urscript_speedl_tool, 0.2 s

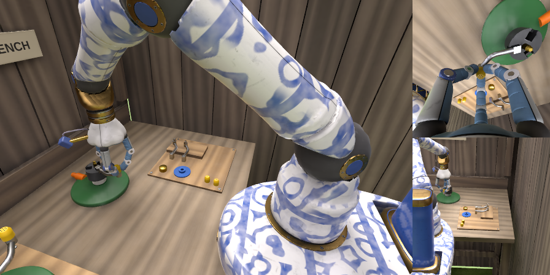R -235 392 471, 4 100 -1, -9 2 100, 12, tips 0 -14 146, 11 6 146, -13 7 146. Base. Camera 506, 2 52 85, 100 -3 0

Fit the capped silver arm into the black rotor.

speedl(in_tool([0.000, 0.002, 0.039, 0.06, -0.10, 0.00]), a=5)
rq_move(255)
set_thumb([0.000, 0.000, 0.000])
set_index([0.000, 0.000, 0.000])
set_middle([0.000, 0.000, 0.000])
set_base([0.000, 0.000, 0.00])
